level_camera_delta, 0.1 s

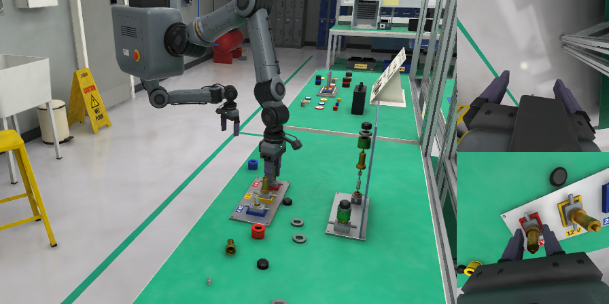R 149 615 1270, 0 100 0, -52 0 -85, 40. L 11 763 2108, 0 100 0, 62 0 -78, 94. Base. Camera 1468, 0 39 92, 100 0 0

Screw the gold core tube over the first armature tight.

R500500500500446500500 L500500500 B500500500
